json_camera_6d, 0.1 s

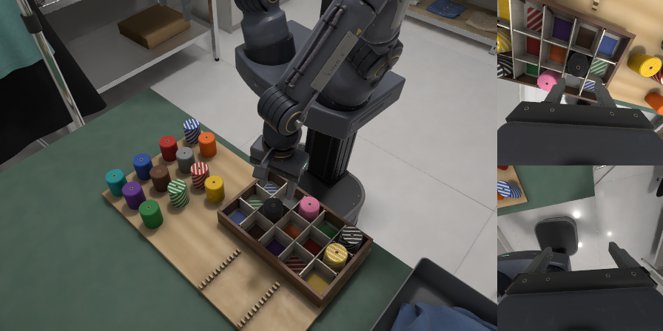R -207 -441 1067, 1 65 76, -66 -56 49, 110. L 63 48 842, 2 65 76, -85 -39 35, 57. Base. Camera 780, -1 -65 -76
{"right": {"position": [-0.207, -0.441, 1.067], "rotation": [-0.747, 0.512, -0.424, -0.665, -0.561, 0.493], "gripper": 0.110}, "left": {"position": [0.063, 0.048, 0.842], "rotation": [-0.523, 0.652, -0.550, -0.852, -0.387, 0.351], "gripper": 0.057}, "base": [0.000, 0.000, 0.000]}

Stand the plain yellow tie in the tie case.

{"right": {"position": [-0.207, -0.440, 1.068], "rotation": [-0.747, 0.511, -0.425, -0.665, -0.561, 0.494], "gripper": 0.110}, "left": {"position": [0.011, 0.036, 0.853], "rotation": [-0.383, 0.703, -0.600, -0.924, -0.285, 0.256], "gripper": 0.057}, "base": [0.000, 0.000, 0.000]}
